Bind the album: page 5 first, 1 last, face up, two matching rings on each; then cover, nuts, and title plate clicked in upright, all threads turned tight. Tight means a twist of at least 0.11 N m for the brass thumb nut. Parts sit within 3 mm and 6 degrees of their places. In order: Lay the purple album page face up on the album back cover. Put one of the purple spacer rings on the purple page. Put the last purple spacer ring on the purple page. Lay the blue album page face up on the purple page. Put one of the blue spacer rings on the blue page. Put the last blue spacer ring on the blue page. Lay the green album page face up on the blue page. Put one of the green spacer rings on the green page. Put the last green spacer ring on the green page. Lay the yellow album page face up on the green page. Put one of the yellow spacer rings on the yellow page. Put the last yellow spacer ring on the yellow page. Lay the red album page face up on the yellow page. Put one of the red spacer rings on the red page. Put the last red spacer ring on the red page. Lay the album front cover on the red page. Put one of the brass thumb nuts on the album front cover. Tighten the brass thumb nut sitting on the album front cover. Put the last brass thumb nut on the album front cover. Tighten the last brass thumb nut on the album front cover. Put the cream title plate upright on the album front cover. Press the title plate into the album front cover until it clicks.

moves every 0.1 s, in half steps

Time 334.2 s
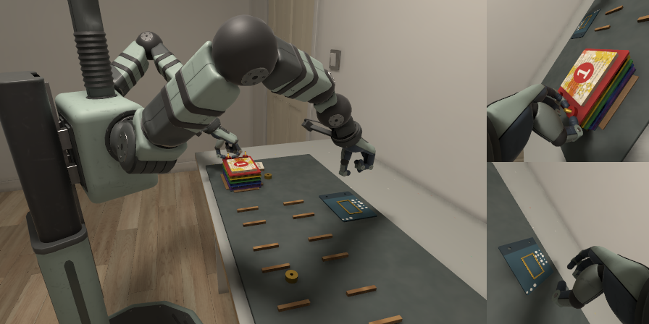C523 R565585420500600500589500545016t514520590i514559592m505537562r492534555e499508361 L485602494500600500400500495010t515477591i515446592m505463555r492465550e419511529

Lm500500504r500501503
R497500501t500499500i500501500 Lm500500505r500501504
R500512513500504500500t500495501i500505500 L497482505501496498500m500500505r500501504
R504530527500510500500t499492501i499508500 L497462514501492498500
R508554541500516500500t498492501i499508500 L492452539500488500500t499500500m500500502
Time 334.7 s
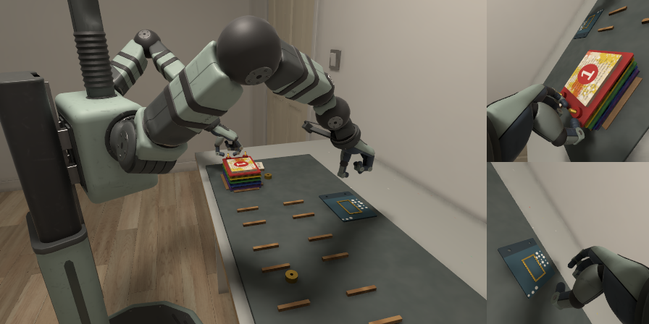C523 R566588422500600500591500542023t513515591i514564592m505537562r492534555e501508365 L485599495501600500400501492015t515481591i514441592m505464561r492466555e417509528

R508572548500520500500 L487456566499486502500r500500501
R510580549500522500500 L477466588500484500500m500500501
R510578549500520500500 L466476593500484500500e427512538
R508564541500516500500 L458484593500484500500
R503548531501512498500t501500500 L457486592500484500500
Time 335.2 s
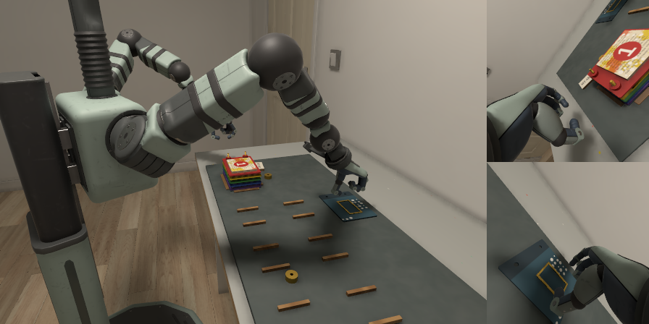C523 R569607434499600500597501526030t512510591i513568592m505537562r492534555e512514384 L479591516500600500402500478015t514480591i514441592m505464562r492466555e399509536

R502526517 L458484593500482500500
L459484592502482501500
L459486592502482501500
L459486592500484500500
L461486588500484500500e451528514
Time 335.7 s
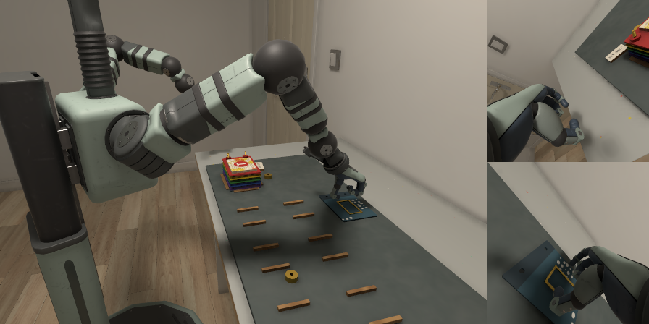C523 R569611436500600500597500523030t513510591i513568592m505537562r492534555e513516387 L469587540500600500407500464015t514480591i514441592m505464562r492466555e381514540

L462488582502484501500
L471490566502488501500
L479492548501492498500
L487494527501494498500
hold
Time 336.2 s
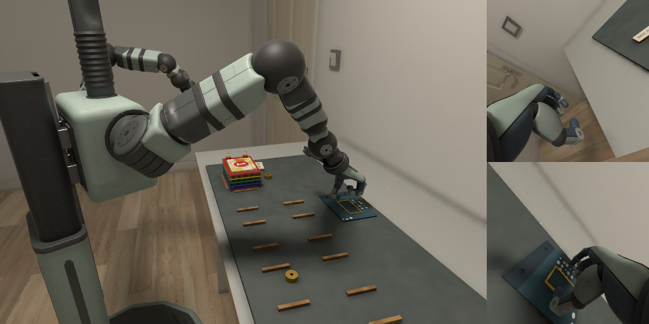C523 R569611436500600500597500524030t513510591i513568592m505537562r492534555e513516387 L462585556501600500411501455015t514480591i514441592m505464562r492466555e373519542

hold
L499498497
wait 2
L499498497
R499498497
L500498496
R499500497 L499498497
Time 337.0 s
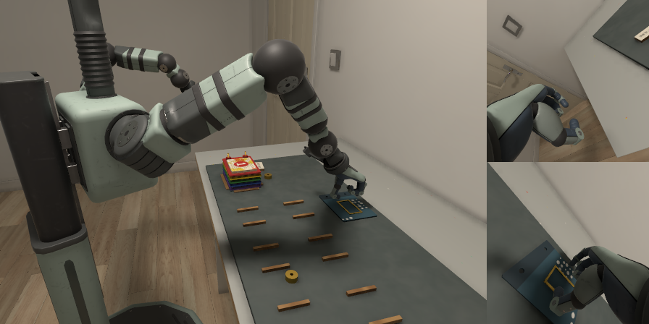C523 R569611436500600500597500524030t513510591i513568592m505537562r492534555e513516387 L462585556501600500411501454015t514480591i514441592m505464562r492466555e373518542

hold
hold
R498510499
R498520499
R500524500
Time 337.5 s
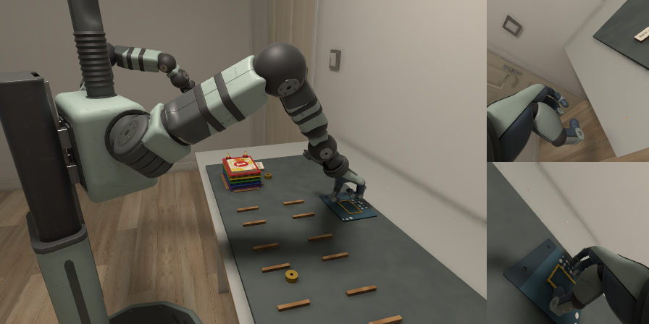C523 R570614436500600500597500523030t513510591i513568592m505537562r492534555e514517388 L462585556501600500411501454015t514480591i514441592m505464562r492466555e373518542

R500522500500502500500t501503499i500498500
R498514499t501507499i500495500
R498506499500500500500
Ri501495500
Rt500497500i501495500
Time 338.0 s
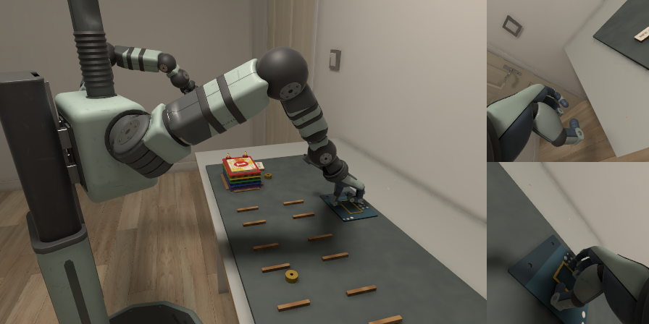C523 R570616436500600500597500523022t513516590i514563592m505537562r492534555e515519389 L462585556501600500411501454015t514480591i514441592m505464562r492466555e373518542

R499500497i501495500
Rt500501500i500498499
Ri500498499m500500498r500501498
Rt500505499i500497498m500500497r500500498
Ri501496499r500500497
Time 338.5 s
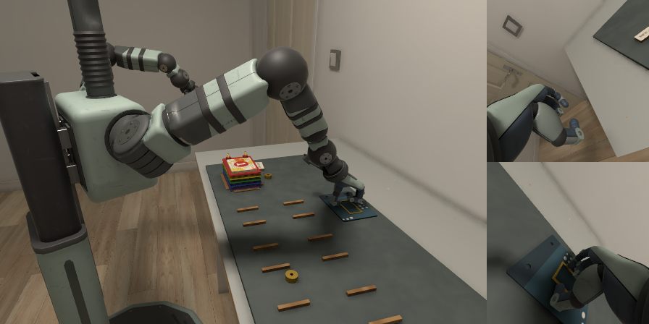C523 R569616436500600500597500523022t514515591i514562591m505537560r492534554e515519389 L462585556501600500411501454015t514480591i514441592m505464562r492466555e373518542

Ri501495499m500500497r500500498
Rt500504499i501494498
Rt500505499i501493498m500500498r500501498
R497498501
R492486502t500506499i501492498m500500498r500501498
R482472508
R464454517t500509498i501490497m500500498r500501498
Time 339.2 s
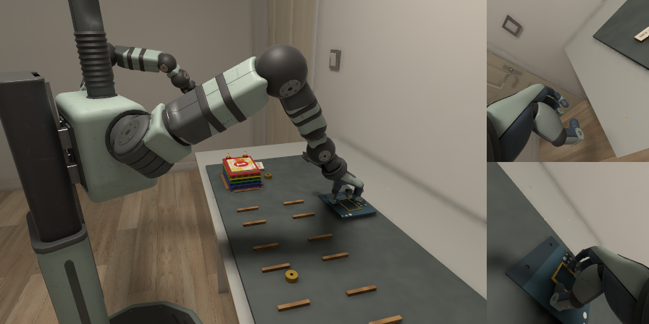C523 R568614437500600500597500523022t514515591i514561592m505537556r492535550e514517389 L462585556501600500411500454015t514480591i514441592m505464562r492466555e373518542

R447442526
R428444536t500510496i502489496m500500498r500501498
R413456544e473462529
R404468548e473466542
R400476550t500510497m500501499r500500499e470468554
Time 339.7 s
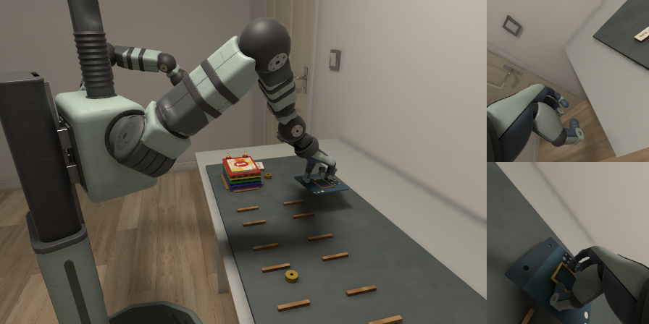C523 R549602447500600500597500523022t514515591i514561592m505537554r492536548e507507394 L462585556501600500411501454015t514480591i514441592m505464562r492466555e373518542

R398480549e466468563
R398480549499502502500e462470566
R401478549
R401478549
R401478549
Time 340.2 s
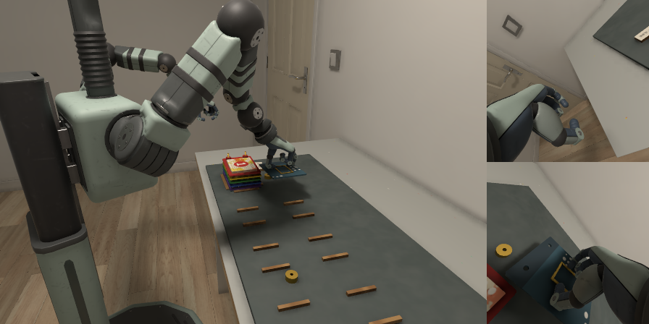C523 R524597460500600500597500522022t514515591i514561592m505538553r492536547e496498410 L462585556501600500411501454015t514480591i514441592m505464562r492466555e373518542

R401480549
R404482546
R413484544
R429490534
R449496522
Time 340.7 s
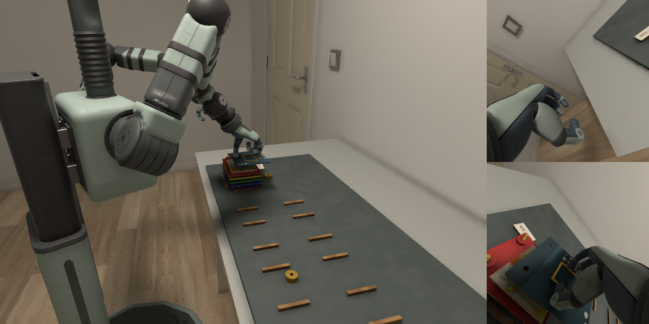C523 R500592472500600500598500522022t514515591i514561592m505538553r492536547e480494424 L462585556501600500411501454015t514480591i514441592m505464562r492466555e373518542

R474500511
hold
R499498497
hold
hold
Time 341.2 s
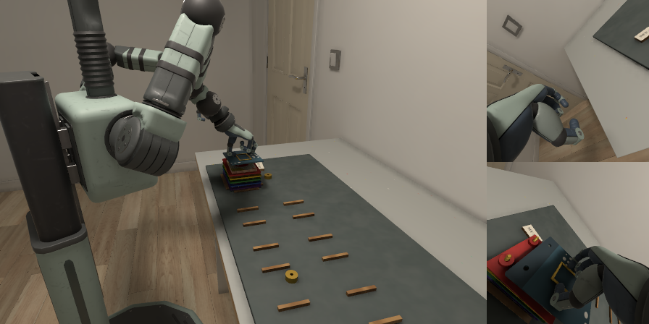C523 R497592474500600500598500522022t514515591i514561592m505538553r492536547e478494426 L462585556501600500411501454015t514480591i514441592m505464562r492466555e374518542

hold
R497502514506500501500
R495508527512502502500
R494512528515502501500
R496512520513502500500
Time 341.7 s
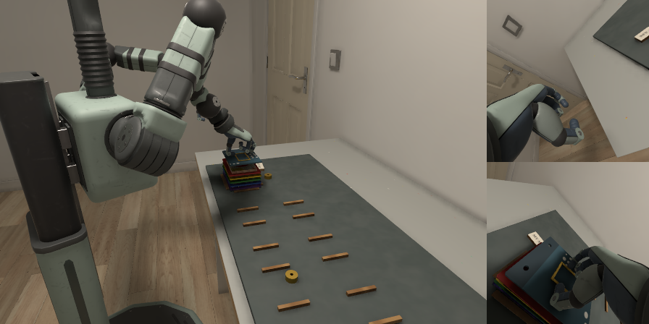C523 R496594479499600508598499521022t514515591i514561592m505538553r492536547e478495428 L462585556501600500411501454015t514480591i514441592m505464562r492466555e373518542

R497508510
hold
hold
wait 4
R500500496
hold
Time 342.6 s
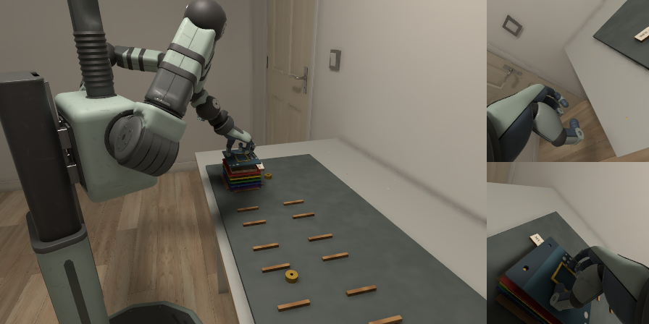C523 R496595480499600510598499521022t514515591i514561592m505538553r492536547e479496430 L462585556501600500411501454015t514480591i514441592m505464562r492466555e373518542

hold
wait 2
R500500500502498501500
R500502500
R499504497
hold
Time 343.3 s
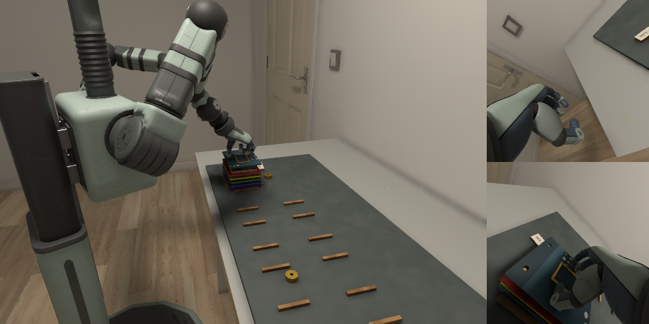C523 R496596480498599510598499522022t514515591i514561592m505538553r492536547e479496430 L462585556501600500411501454015t514480591i514441592m505464562r492466555e373518542

R499502497
R499504497
R499504497
R499506497
R499506497
